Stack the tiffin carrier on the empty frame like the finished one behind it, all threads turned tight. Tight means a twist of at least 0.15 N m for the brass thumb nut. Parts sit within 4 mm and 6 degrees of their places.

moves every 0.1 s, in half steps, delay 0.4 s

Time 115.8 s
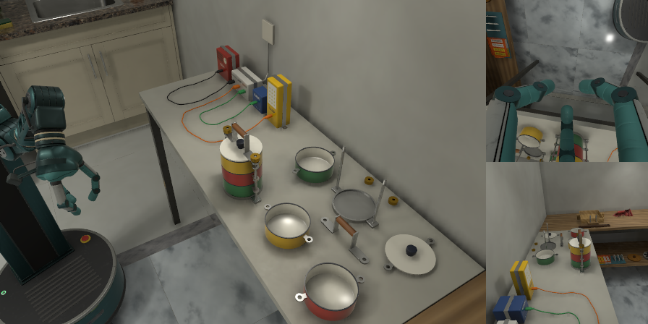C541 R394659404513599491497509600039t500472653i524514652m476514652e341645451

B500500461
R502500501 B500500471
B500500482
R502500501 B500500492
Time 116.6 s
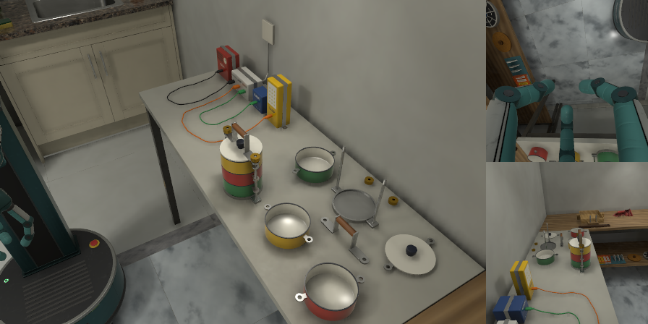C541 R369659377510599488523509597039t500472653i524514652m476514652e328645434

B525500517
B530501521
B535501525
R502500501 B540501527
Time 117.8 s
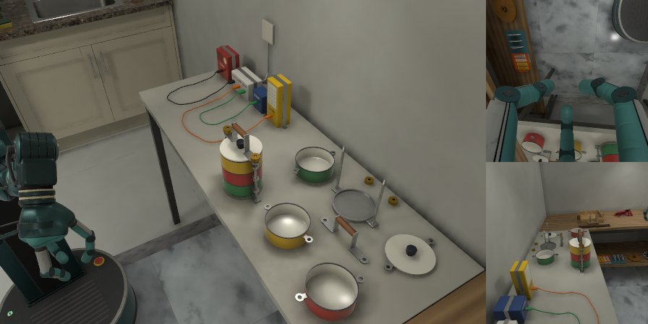C541 R414659364512599491502509600039t500472653i524514652m476514652e363645412

B572503547
B573503548
B574504549
B575504550
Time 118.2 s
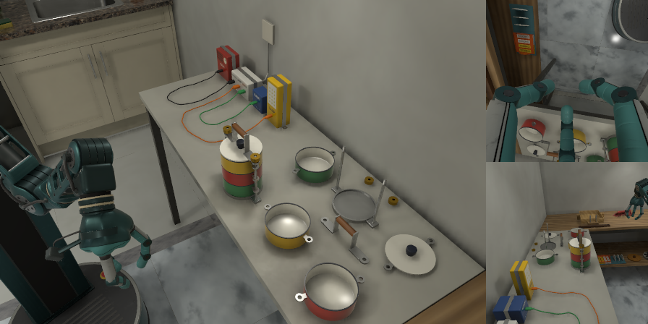C541 R441659360513599492491509599039t500472653i524514652m476514652e381645403

B576504550
B576504549
B575504550
B574504548
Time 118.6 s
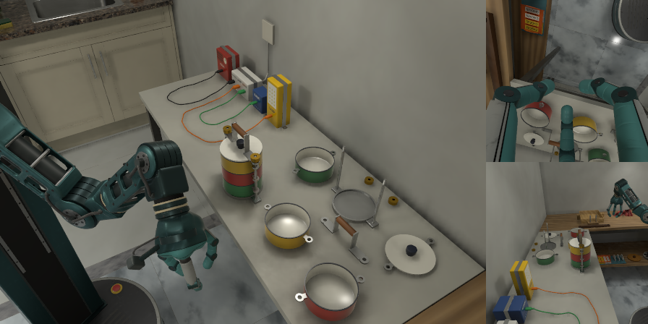C541 R475659359514599495476509597039t500472653i524514652m476514652e410645393

B572504547
B570503546
B568503544
B566503543
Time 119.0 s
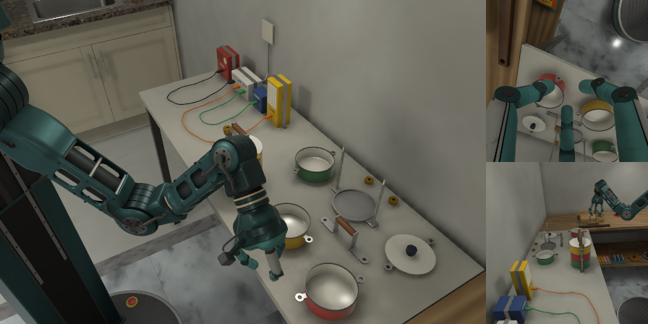C541 R515659365514599497460509591039t500472653i524514652m476514652e449645387

B563503542
B559503539
B555502536
B552502533
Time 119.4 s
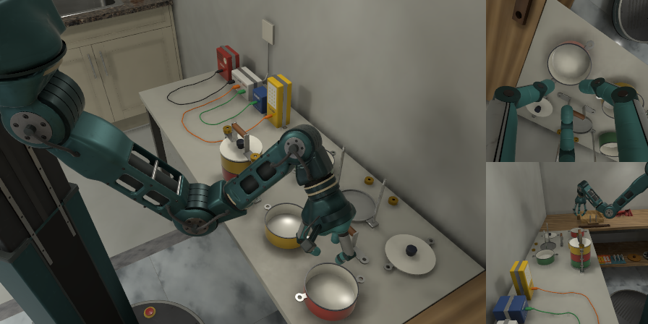C541 R546659375515599499448509585039t500472653i524514652m476514652e477645387

R497498500 B547502530
B542502528
B537501523
B532501519
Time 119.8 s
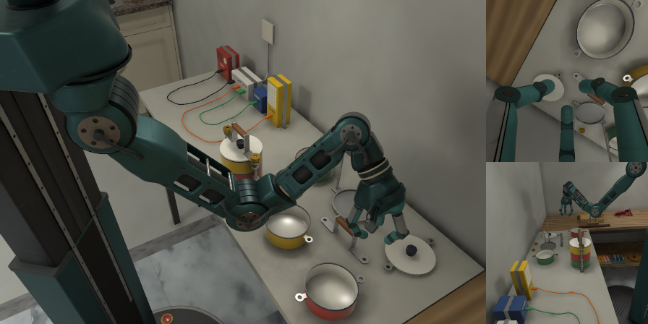C541 R571659386515599500439509578039t500472653i524514652m476514652e501645391

B527501516
R497498498 B522501513
B517501509
B510501506
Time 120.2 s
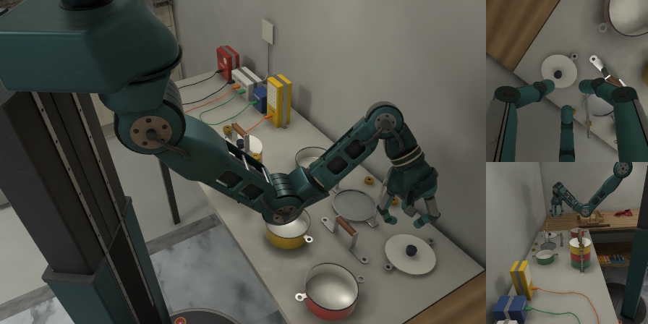C541 R585659394514599501433509574039t500472653i524514652m476514652e513645394

B504501503
hold
hold
hold
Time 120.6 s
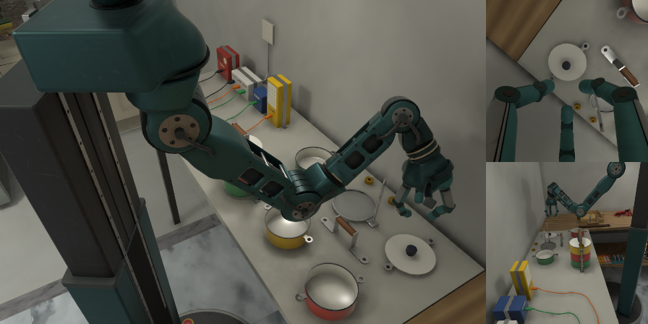C541 R594659399514599502430509571039t500472653i524514652m476514652e523645396

hold
hold
hold
hold
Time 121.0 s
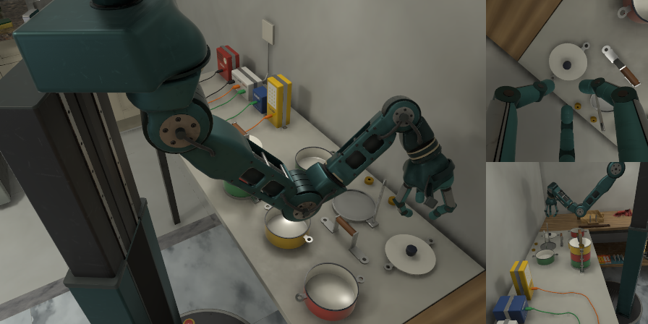C541 R593659399515599502430509571039t500472653i524514652m476514652e524645396

hold
R500502500 B500500500
R500514500e500514500
R500532500e500532500
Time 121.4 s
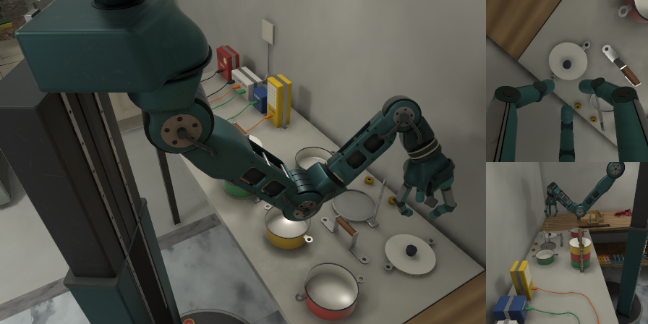C541 R594659399514599502430509571039t500472653i524514652m476514652e523645396

R500546500e498544499
R500550500e496546499
R500548500e497544500
R500540500e500542500
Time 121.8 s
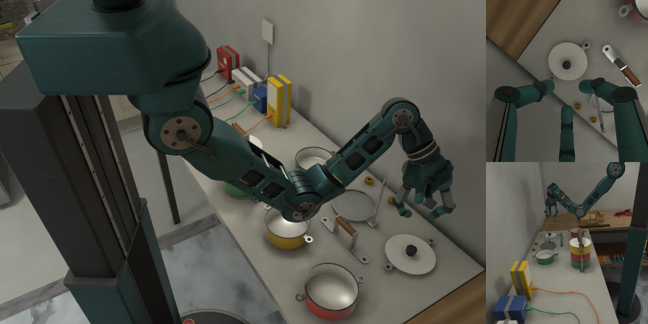C541 R593661399515599502430509571039t500472653i524514652m476514652e523646396

R500526500e506534502
hold
hold
hold
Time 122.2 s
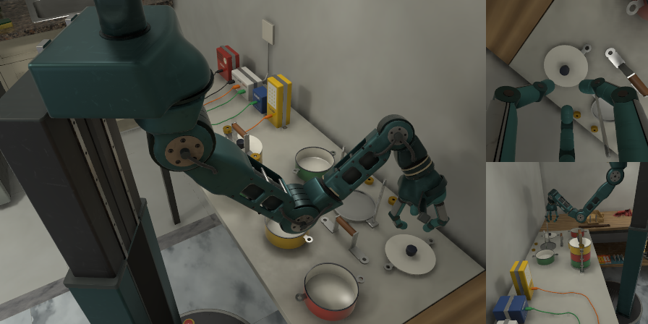C541 R593672399515599502430509571039t500472653i524514652m476514652e523655396

hold
hold
R510514516495488503500
R524530534491476505500
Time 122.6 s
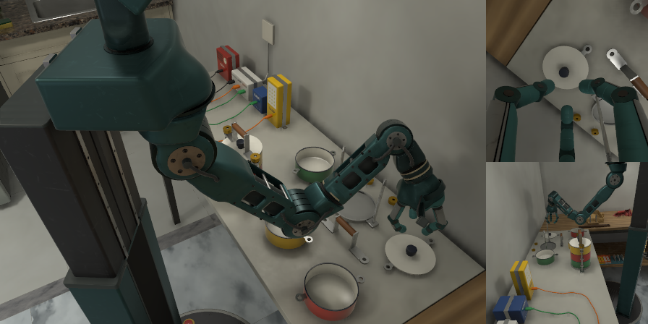C541 R594673399515599502430509571039t500472653i524514652m476514652e524660396

R542546554493476499500
R556556565499482494500
R556554580506486489500
R547546591510488487500
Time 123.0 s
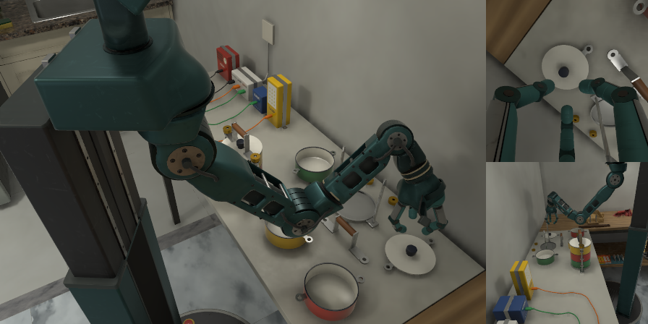C541 R595676401513599500426509567039t500472653i524514652m476514652e524659397

R526532605510488490500
R503520615508486496500
R480512612503488502500
R466512598499490507500
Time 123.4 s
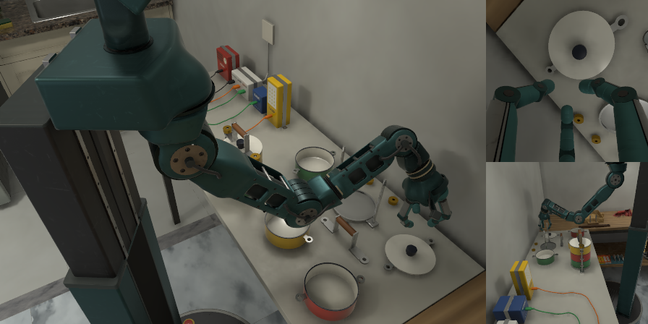C541 R607687419517598503418513556039t500472653i524514652m476514652e525656403

R470520570498494509500
R479528542499500507500
R489520517
hold
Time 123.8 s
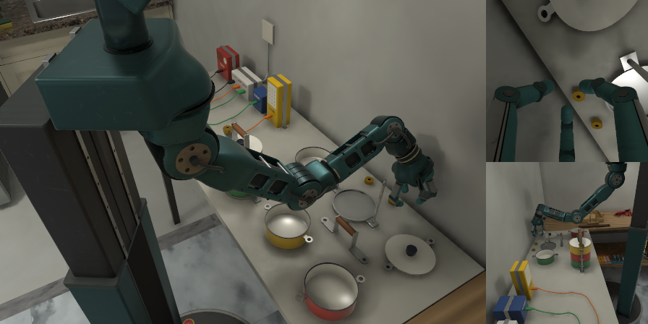C541 R605691440516598507414511549039t500472653i524514652m476514652e525653411

hold
hold
R503510500502510501500
R504520501500520503500
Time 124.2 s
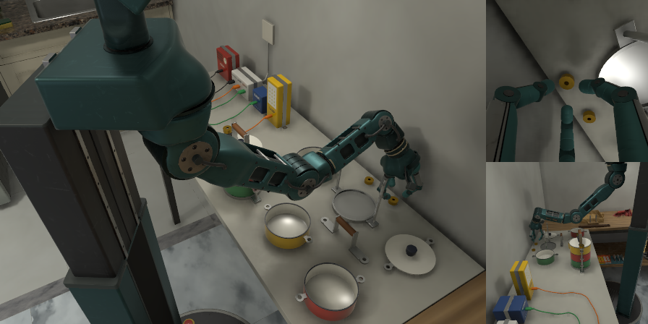C541 R601695448512599507413508549039t500472653i524514652m476514652e524650416

R506530502500520503500
R508536503502514501500t500503500i498499500m502499500
R506536502t500506500i493496500m504498500
R504526501i496498500
R500516500t500506500i496498500m504498500
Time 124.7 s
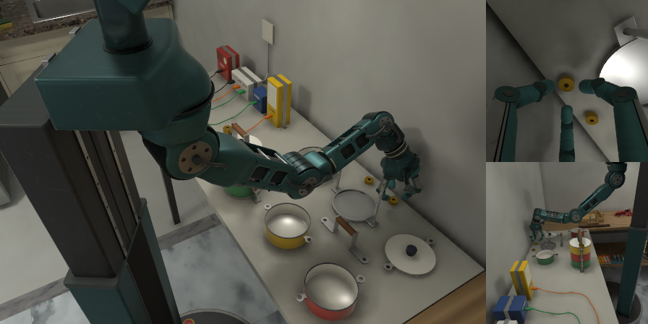C541 R601697448512599507416506555039t500472653i524514652m476514652e525649417

R500506500t500505500i496498500m504498500
Rm504498500
Rt500502499i499499499m502499499
Rt500504497i495497497m505497497
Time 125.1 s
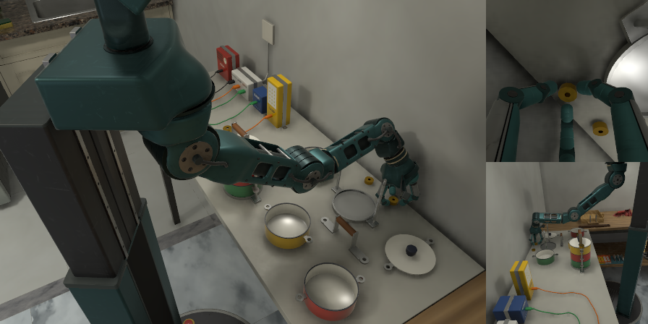C541 R603704448512599506420505560031t500477653i520511652m479512652e527646418

Rt500508496i491495495m509495495
R498494499t500508496i490494495m510494495
R497470498
R490442500t500507497
